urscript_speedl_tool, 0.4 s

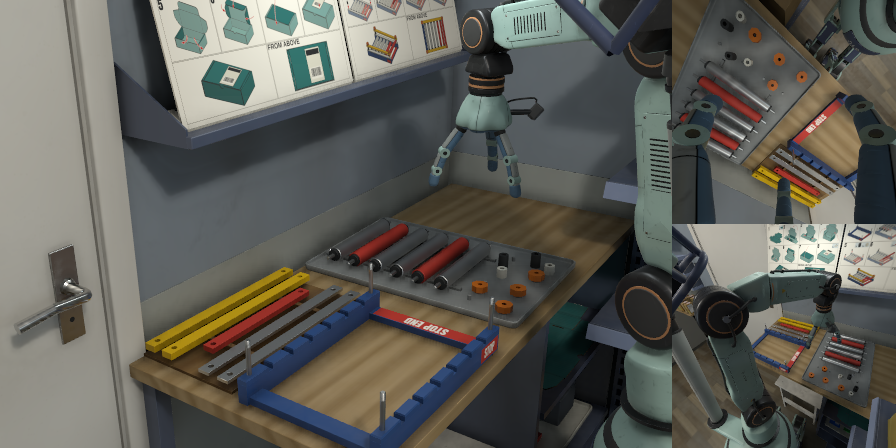R 249 431 1306, 0 100 0, -43 0 -90, 142, tips 0 -82 147, 71 41 147, -71 41 147. Base. Camera 1527, 0 37 93, 100 1 0

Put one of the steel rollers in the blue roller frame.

speedl(in_tool([0.000, 0.000, 0.000, 0.00, 0.00, 0.00]), a=5)
rq_move(0)
set_thumb([0.000, 0.000, 0.000])
set_index([0.000, 0.000, 0.000])
set_middle([0.000, 0.000, 0.000])
set_base([0.035, -0.017, 0.006])
